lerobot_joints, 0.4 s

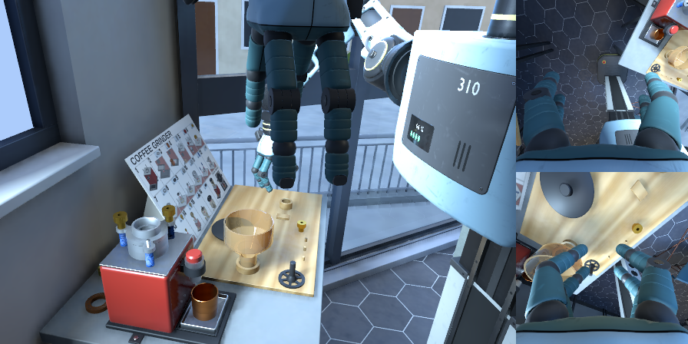R joints 25 117 -62 131 -85 49 -3, 256 -410 179, -3 10 -99, -94 -34 0, 37, tips 18 -27 131, 19 27 131, -19 27 131, -19 -27 131. L joints 142 42 -109 106 -50 97 -30, 383 151 506, 0 0 -100, 0 -100 0, 112, tips 19 66 131, 19 -66 131, -19 -66 131, -19 66 131. Torso joints 785. Base. Camera 460 435 605, -17 -89 -42, -98 17 3
{"right_j1.pos": 25.3, "right_j2.pos": 116.6, "right_j3.pos": -62.3, "right_j4.pos": 131.0, "right_j5.pos": -84.8, "right_j6.pos": 48.7, "right_j7.pos": -2.5, "right_grip.pos": 33, "right_thumb_x.pos": 18.4, "right_thumb_y.pos": -26.8, "right_thumb_z.pos": 131.2, "right_index_x.pos": 18.6, "right_index_y.pos": 26.8, "right_index_z.pos": 131.1, "right_middle_x.pos": -18.6, "right_middle_y.pos": 26.6, "right_middle_z.pos": 131.3, "right_ring_x.pos": -18.6, "right_ring_y.pos": -26.9, "right_ring_z.pos": 131.0, "left_j1.pos": 141.8, "left_j2.pos": 42.5, "left_j3.pos": -108.9, "left_j4.pos": 106.4, "left_j5.pos": -49.6, "left_j6.pos": 97.2, "left_j7.pos": -29.7, "left_grip.pos": 100, "left_thumb_x.pos": 18.6, "left_thumb_y.pos": 66.1, "left_thumb_z.pos": 131.0, "left_index_x.pos": 18.6, "left_index_y.pos": -66.1, "left_index_z.pos": 131.1, "left_middle_x.pos": -18.6, "left_middle_y.pos": -66.1, "left_middle_z.pos": 131.1, "left_ring_x.pos": -18.6, "left_ring_y.pos": 66.1, "left_ring_z.pos": 131.0, "t1.pos": 784.8, "forward.pos": 0.0, "left.pos": 0.0, "turn_left.pos": 0.0}

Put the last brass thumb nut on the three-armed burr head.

{"right_j1.pos": 17.7, "right_j2.pos": 118.5, "right_j3.pos": -78.3, "right_j4.pos": 132.2, "right_j5.pos": -101.8, "right_j6.pos": 33.8, "right_j7.pos": -43.7, "right_grip.pos": 33, "right_thumb_x.pos": 18.3, "right_thumb_y.pos": -26.9, "right_thumb_z.pos": 131.2, "right_index_x.pos": 18.6, "right_index_y.pos": 26.8, "right_index_z.pos": 131.1, "right_middle_x.pos": -18.6, "right_middle_y.pos": 26.1, "right_middle_z.pos": 131.2, "right_ring_x.pos": -18.6, "right_ring_y.pos": -26.9, "right_ring_z.pos": 130.9, "left_j1.pos": 141.8, "left_j2.pos": 42.3, "left_j3.pos": -108.8, "left_j4.pos": 106.3, "left_j5.pos": -49.6, "left_j6.pos": 97.2, "left_j7.pos": -29.8, "left_grip.pos": 100, "left_thumb_x.pos": 18.6, "left_thumb_y.pos": 66.1, "left_thumb_z.pos": 131.0, "left_index_x.pos": 18.6, "left_index_y.pos": -66.1, "left_index_z.pos": 131.1, "left_middle_x.pos": -18.6, "left_middle_y.pos": -66.1, "left_middle_z.pos": 131.1, "left_ring_x.pos": -18.6, "left_ring_y.pos": 66.1, "left_ring_z.pos": 131.0, "t1.pos": 784.4, "forward.pos": 0.0, "left.pos": 0.0, "turn_left.pos": 0.0}
